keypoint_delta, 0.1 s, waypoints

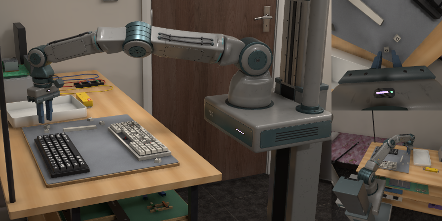R -426 600 1761, -1 100 1, -54 0 -84, 27. Base. Camera 646, 0 31 95, 100 0 0

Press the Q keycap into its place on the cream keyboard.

R500516500500499500501499500 B500500500
